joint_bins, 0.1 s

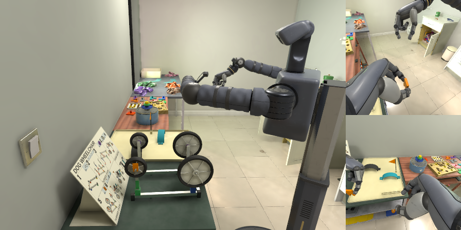R joints 66 81 -53 106 103 -59 26, 513 -328 1170, -5 50 -87, 100 9 0, 16, tips 15 25 125, 15 69 126, 6 43 74, -10 40 66, -22 39 60. L joints 90 11 -93 73 133 -53 -5, 486 -147 1120, -57 -27 -78, -43 90 0, 9, tips 15 -30 124, 15 -62 125, 7 -45 62, -10 -43 56, -22 -42 51. Torso joints 776. Base. Camera -30 1108 1523, 50 -79 -35, -84 -53 1

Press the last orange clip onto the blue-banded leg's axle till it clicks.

128 128 128 128 128 128 128 43 128 128 128 128 128 128 128 128 128 128 128 128 128 128 128 128 128 128 128 128 128 128 0 128 128 128 128 128 128 128 128 128 128 128 128 128 128 128 128 128 128 141
